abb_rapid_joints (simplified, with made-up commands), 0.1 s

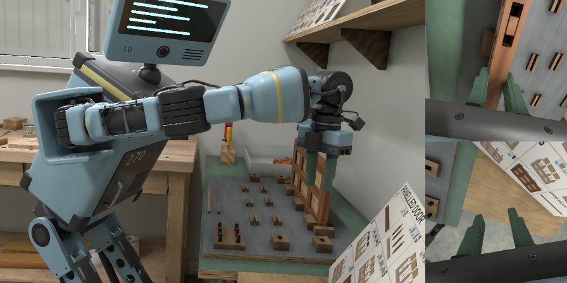R joints 131 18 -89 53 97 -101 -19, 646 -178 271, 0 0 -100, 82 -57 0, 35. L joints 134 51 -99 80 -81 95 -41, 572 372 230, 0 0 -100, -94 -35 0, 22. Torso joints 392. Base. Camera 700 -1040 504, -33 93 -18, 94 35 6
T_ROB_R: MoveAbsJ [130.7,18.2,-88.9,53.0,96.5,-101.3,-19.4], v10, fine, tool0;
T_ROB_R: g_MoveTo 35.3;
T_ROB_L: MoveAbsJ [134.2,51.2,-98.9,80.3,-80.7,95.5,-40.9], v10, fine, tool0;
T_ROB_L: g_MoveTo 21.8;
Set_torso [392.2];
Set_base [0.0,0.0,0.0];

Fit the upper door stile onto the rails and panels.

T_ROB_R: MoveAbsJ [130.7,18.3,-88.9,53.1,96.6,-101.3,-19.4], v10, fine, tool0;
T_ROB_L: MoveAbsJ [133.9,51.4,-99.1,80.6,-80.8,95.1,-40.8], v40, fine, tool0;
T_ROB_L: g_MoveTo 39.3;
Set_base [-0.1,0.0,0.0];
